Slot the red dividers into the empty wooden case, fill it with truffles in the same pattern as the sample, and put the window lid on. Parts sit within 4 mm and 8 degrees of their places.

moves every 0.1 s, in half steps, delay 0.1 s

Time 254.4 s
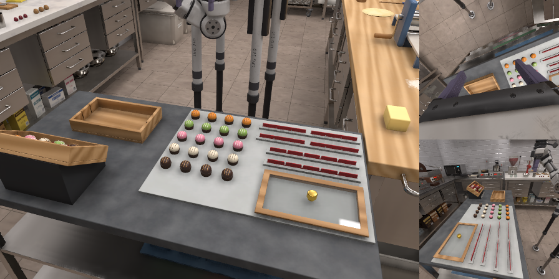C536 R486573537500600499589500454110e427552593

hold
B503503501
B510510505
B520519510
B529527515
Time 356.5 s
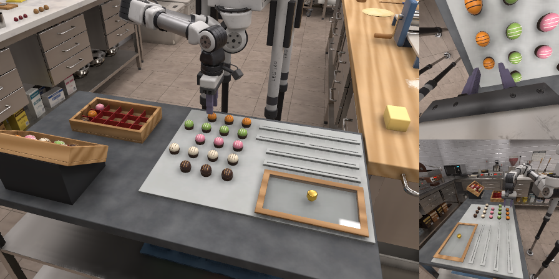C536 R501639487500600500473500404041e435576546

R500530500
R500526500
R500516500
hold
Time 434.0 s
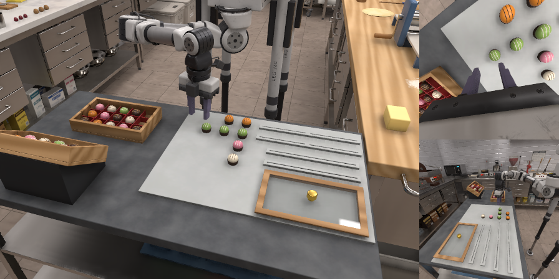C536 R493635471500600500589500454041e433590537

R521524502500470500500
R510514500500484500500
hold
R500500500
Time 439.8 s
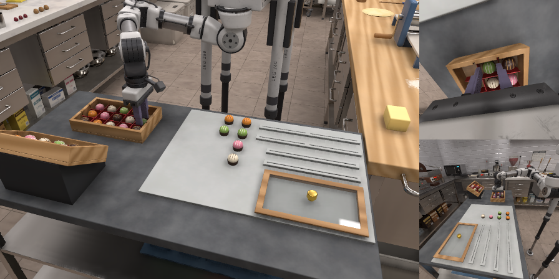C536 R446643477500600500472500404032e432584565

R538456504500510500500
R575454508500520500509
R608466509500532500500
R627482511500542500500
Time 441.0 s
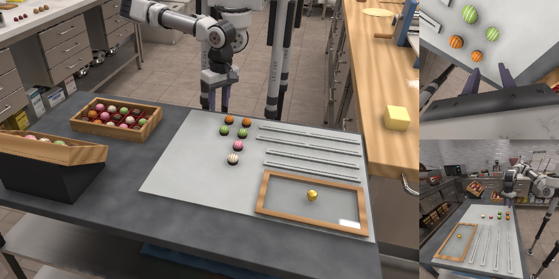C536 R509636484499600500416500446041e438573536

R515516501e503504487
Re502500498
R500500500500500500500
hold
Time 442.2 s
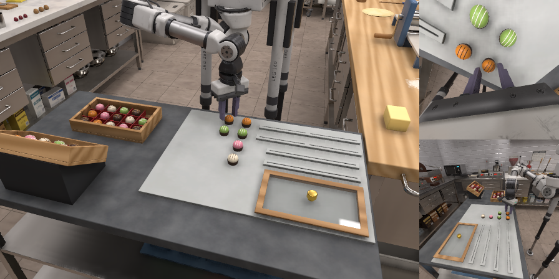C536 R515645485500600500413500451036e439575530

hold
R500500500500500500489
hold
R500500500500500500496
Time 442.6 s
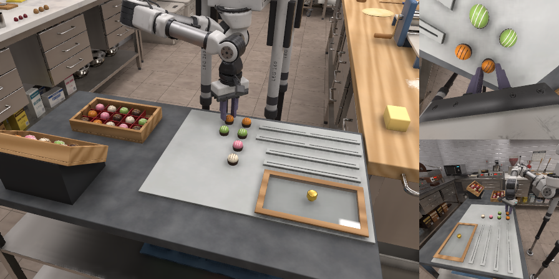C536 R515645485500600500413500451027e439575530

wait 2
R500484500
R496468499
R477450499500490500500
R455442502500478500500e482506549
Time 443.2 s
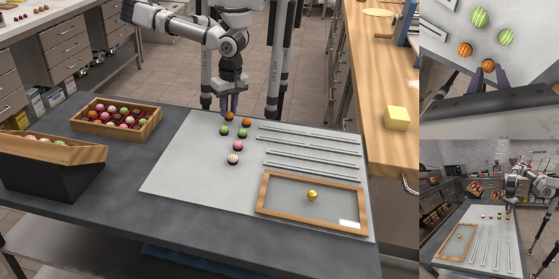C536 R514641485500600500413500450027e439574531

R433452505502460500500
R419468506502446500500
R413482505502440500500
R411490503502438500500
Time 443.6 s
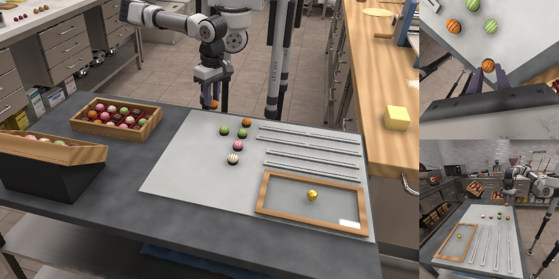C536 R499631485500600500434500425027e434578544

R411494503502438500500e487530562
R409498504500438500500e494512567
R409500504500436500500e500498564
R411502503500436500500e502496557
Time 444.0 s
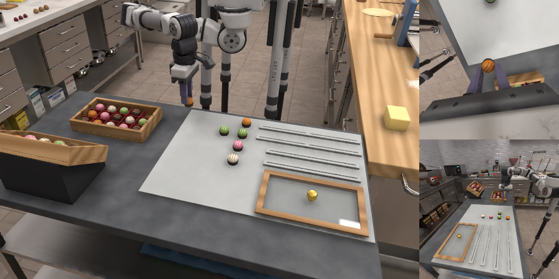C536 R479630486500600500476500403027e431585558

R411504503500438500500e505492550
R411504503500438500500e506494544
R411508503500438500500e502512534
R417514504500442500500
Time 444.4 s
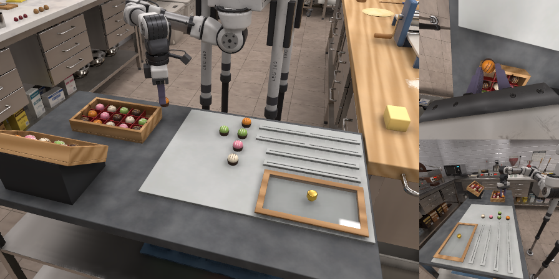C536 R459631487500600500523500403027e432584570

R441518503500458500500
R466518502500476500500
R484510502500488502500
R496504501
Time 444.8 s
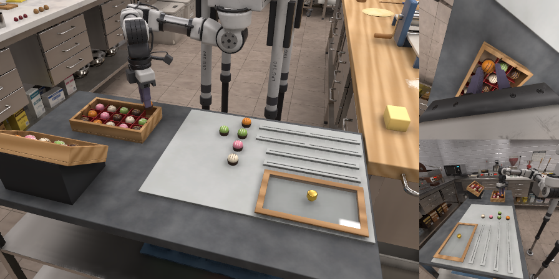C536 R448634487500600500548500412027e432590574

hold
hold
hold
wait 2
R500510500
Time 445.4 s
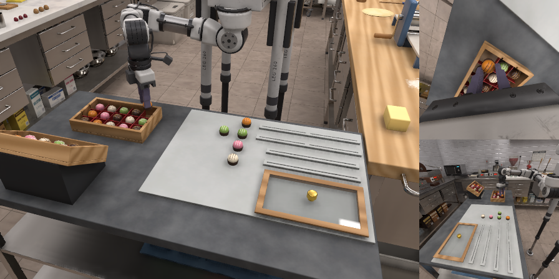C536 R448635487500600500549500413027e432590574

R500520500
R500532500
R500540500
R500534500
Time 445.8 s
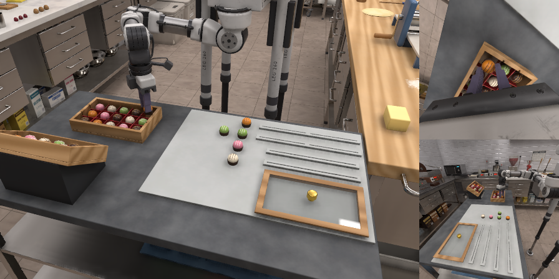C536 R448640487500600500549500413027e431592574

R500522500
hold
R500502500500500500510
R500500500500500500504
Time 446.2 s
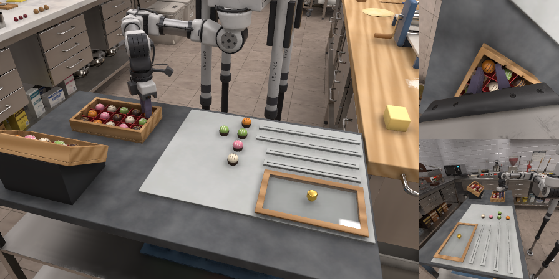C536 R448644487500600500549500413027e431595574

hold
hold
hold
hold
R498492498
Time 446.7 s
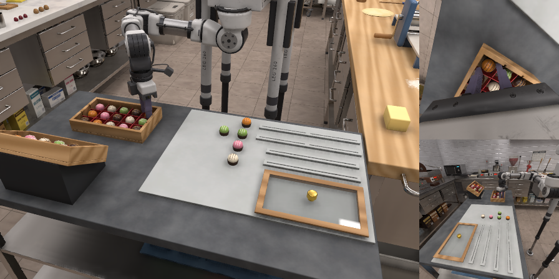C536 R448644487500600500549500413031e431595574

R495482497
R498474498
R503468495
R524458478500504500500
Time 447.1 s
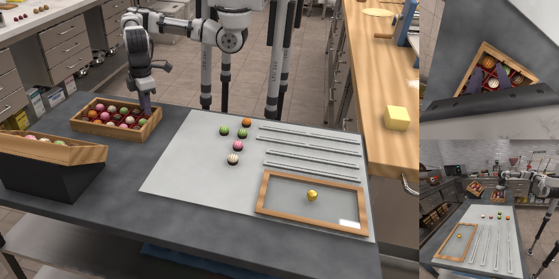C536 R447639487500600500548500413031e431592573

R550452458500508500514
R576464438500514500500
R594480424500518500500
R601490418500520500500
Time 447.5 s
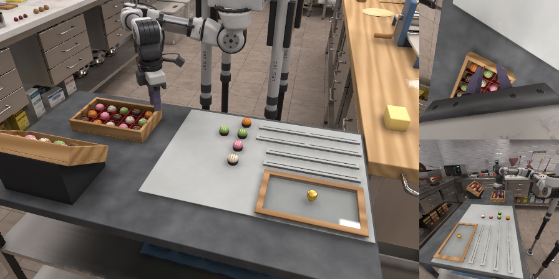C536 R460631476500600500541500409034e431587562

R601496418498522500500
R601498418498522500500
R601500418498520500500
R601500418498520500500
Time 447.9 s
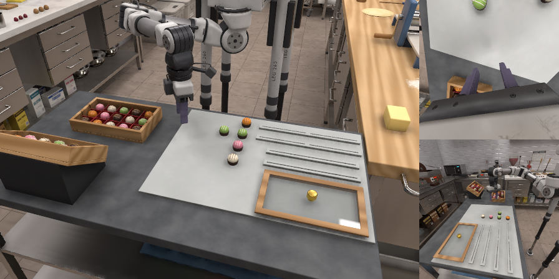C536 R485630456500600500524500403045e437580531

R601500418498520500500
R601500418498520500500
R601500418498520500500
R601500418498520500500
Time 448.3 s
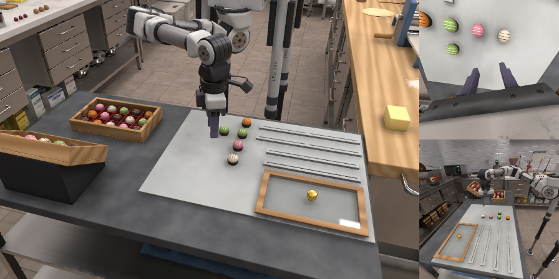C536 R507630438500600501509501400045e451577507

R601500418498520498500
R601500418498520498500
R601500418498520500500
R600500416498520500500
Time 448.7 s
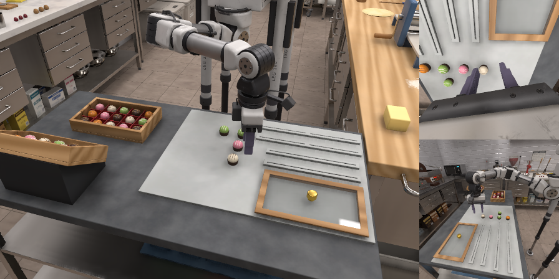C536 R529630420500600501494501400045e472577488

R598500417498522500500
R599504419498520500500
R595508421498518500500
R581514433498516498500
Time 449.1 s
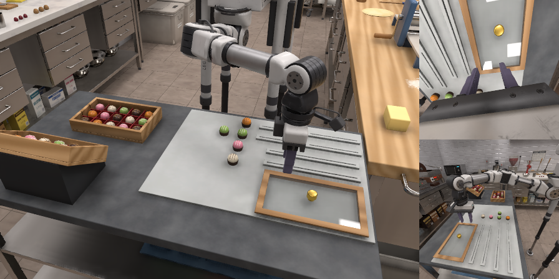C536 R551631403500600501478501402045e499580474

R561518450498514498500
R534518470
R513516485
R500510492
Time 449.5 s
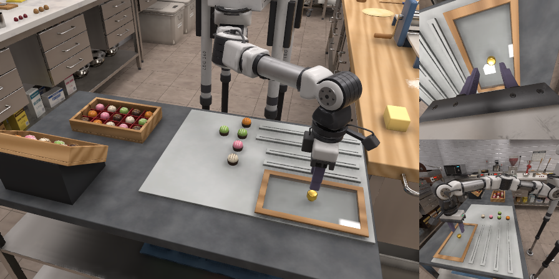C536 R560635395501600501472501404045e514584471

R497504497498500500500
hold
hold
hold
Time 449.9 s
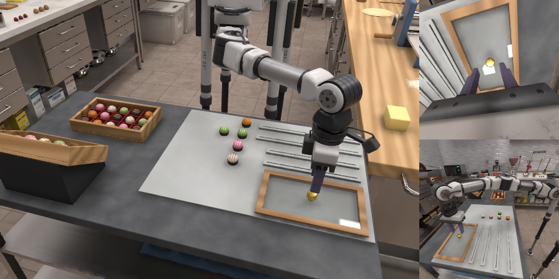C536 R560635395500600500472500404045e514584471

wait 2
R500510500500500500489
R500524498
R499540496
R500546498
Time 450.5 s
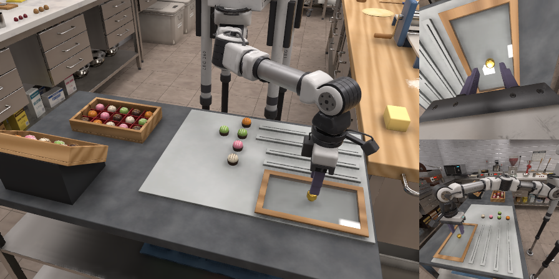C536 R560637395500600500472500404045e513585471

R500538498
R500524498
hold
hold
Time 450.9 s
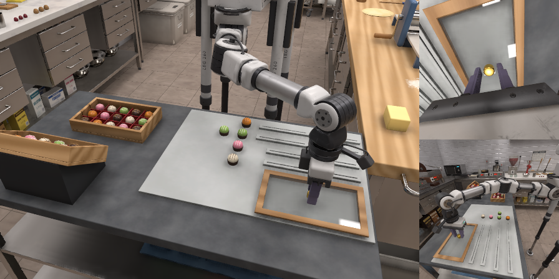C536 R560645394500600500472500404034e513589470

R500500500500498500466
hold
hold
hold
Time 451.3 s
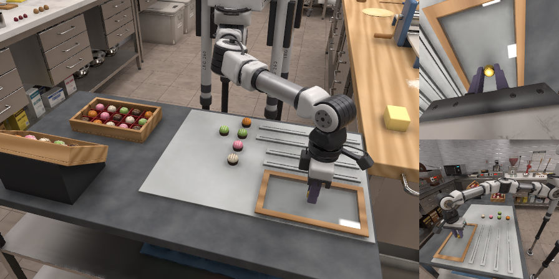C536 R560646394500600500473500404023e513589470

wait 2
R500488500
R498472502
R490444508
R473424518
R443424537
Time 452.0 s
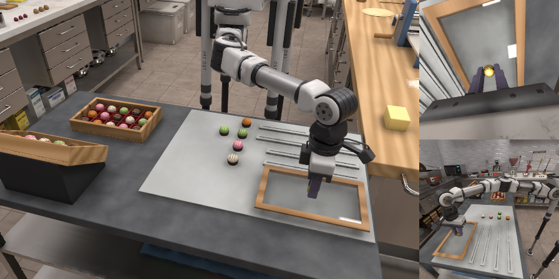C536 R558637395500600500473500404023e510583472

R414440554
R399460563
R394478569
R392490569
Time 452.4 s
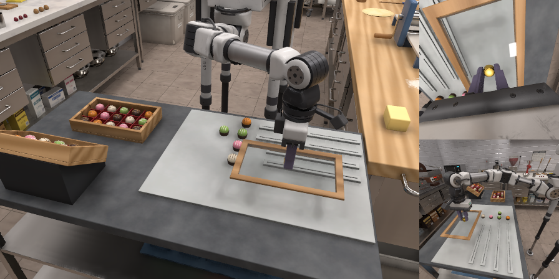C536 R540626407500600499473499404023e484576481

R390496569
R389500572
R391500571
R391500571
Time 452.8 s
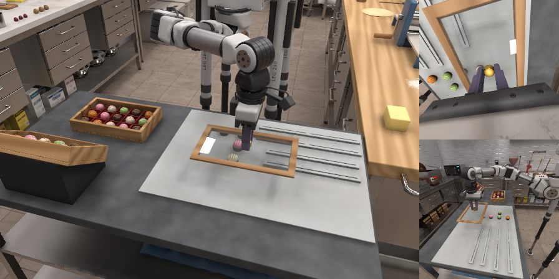C536 R519625421500600499473499404023e466574493

R391500571
R388500570
R388500570
R391500571
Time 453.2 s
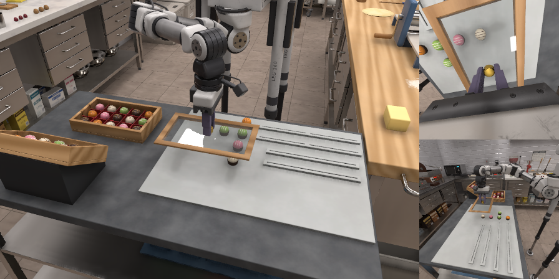C536 R495625437500600499473499404023e449574513

R391500571504502501500
R391500571
R391500571502500500500
R391500571
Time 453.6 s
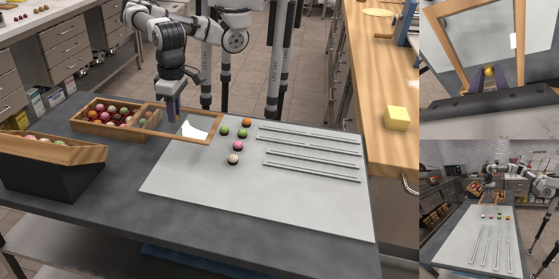C536 R469625454500600500472500404023e436576539

R391500571
R392500569
R392504569500500500500
R394510569
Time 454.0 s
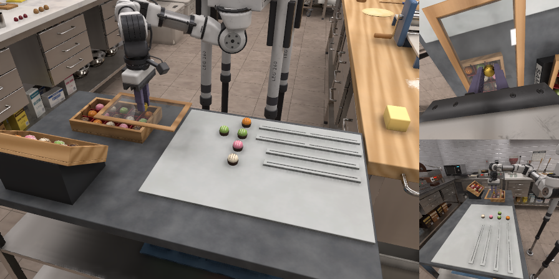C536 R448625468500600500473500404023e433578555

R402516565
R425522549
R450528534
R475524516
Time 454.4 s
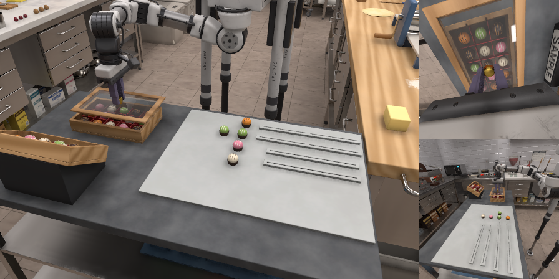C536 R427629481500600500473500404023e432583569

R491512506
R500504502
hold
hold
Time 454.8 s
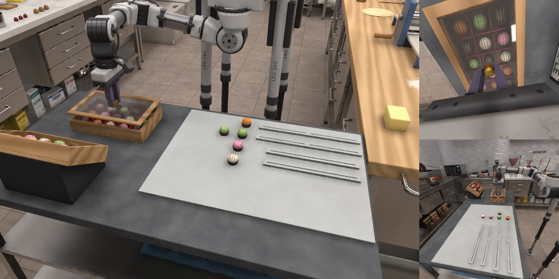C536 R424632484500600500473500404023e432585571

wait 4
R500502500
R500504498
R500508498
R500510500
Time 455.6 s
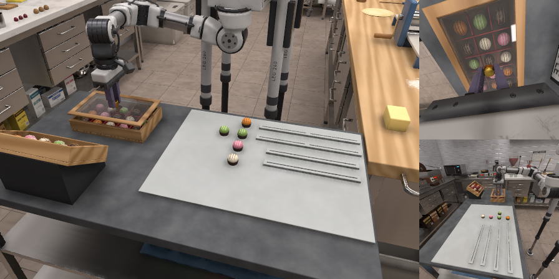C536 R424633483500600500473500404023e432585571

R500510502
R500508500
R500508500
R500508500
